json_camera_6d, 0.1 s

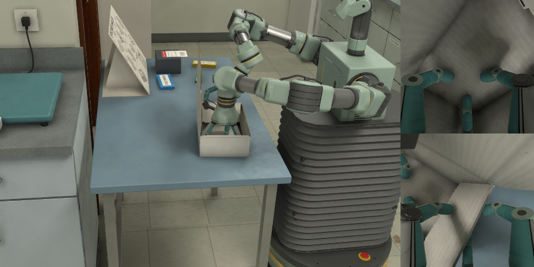R 52 -77 1833, -52 81 25, -10 -35 93, 54, tips 0 -36 136, 29 17 135, -30 18 135. L 79 36 1715, -4 88 48, 24 -46 86, 51, tips 0 34 134, 29 -17 135, -29 -17 135. Base. Camera 867, 3 -87 -49
{"right": {"position": [0.052, -0.077, 1.833], "rotation": [-0.845, -0.464, -0.264, -0.099, -0.349, 0.932], "gripper": 0.054, "thumb": [0.000, -0.036, 0.136], "index": [0.029, 0.017, 0.135], "middle": [-0.030, 0.018, 0.135]}, "left": {"position": [0.079, 0.036, 1.715], "rotation": [-0.969, -0.148, 0.199, 0.245, -0.457, 0.855], "gripper": 0.051, "thumb": [0.000, 0.034, 0.134], "index": [0.029, -0.017, 0.135], "middle": [-0.029, -0.017, 0.135]}, "base": [0.000, 0.000, 0.000]}

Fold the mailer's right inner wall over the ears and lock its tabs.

{"right": {"position": [0.040, -0.073, 1.838], "rotation": [-0.736, -0.578, -0.353, -0.049, -0.474, 0.879], "gripper": 0.052, "thumb": [0.000, -0.034, 0.136], "index": [0.030, 0.016, 0.135], "middle": [-0.030, 0.015, 0.135]}, "left": {"position": [0.079, 0.046, 1.720], "rotation": [-0.968, -0.145, 0.205, 0.249, -0.464, 0.850], "gripper": 0.057, "thumb": [0.000, 0.034, 0.135], "index": [0.033, -0.018, 0.138], "middle": [-0.031, -0.020, 0.138]}, "base": [0.000, 0.000, 0.000]}
